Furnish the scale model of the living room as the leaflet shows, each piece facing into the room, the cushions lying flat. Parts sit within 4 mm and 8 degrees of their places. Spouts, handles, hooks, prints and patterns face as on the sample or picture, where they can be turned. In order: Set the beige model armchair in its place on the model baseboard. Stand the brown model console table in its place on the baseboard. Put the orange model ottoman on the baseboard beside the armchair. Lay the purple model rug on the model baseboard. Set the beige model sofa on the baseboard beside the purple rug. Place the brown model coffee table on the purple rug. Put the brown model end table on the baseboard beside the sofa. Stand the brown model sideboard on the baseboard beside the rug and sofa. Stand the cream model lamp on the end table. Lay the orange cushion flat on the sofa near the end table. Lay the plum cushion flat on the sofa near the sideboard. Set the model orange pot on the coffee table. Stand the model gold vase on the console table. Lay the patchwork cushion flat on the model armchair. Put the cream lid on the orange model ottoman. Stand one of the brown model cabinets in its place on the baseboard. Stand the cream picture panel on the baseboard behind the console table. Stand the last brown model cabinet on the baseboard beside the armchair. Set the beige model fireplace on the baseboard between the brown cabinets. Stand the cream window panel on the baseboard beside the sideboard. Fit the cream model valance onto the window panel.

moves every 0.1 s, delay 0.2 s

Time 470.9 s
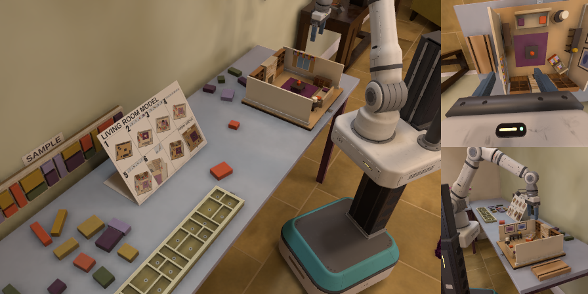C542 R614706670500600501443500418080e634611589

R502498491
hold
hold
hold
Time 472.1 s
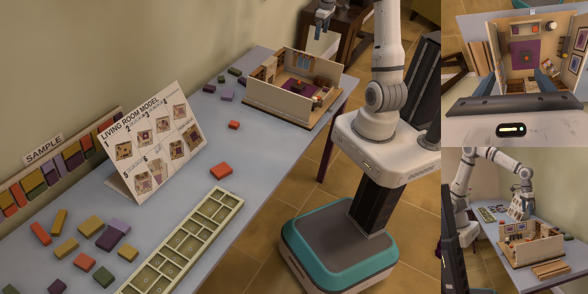C542 R615702663500600500443500418080e635605581

done
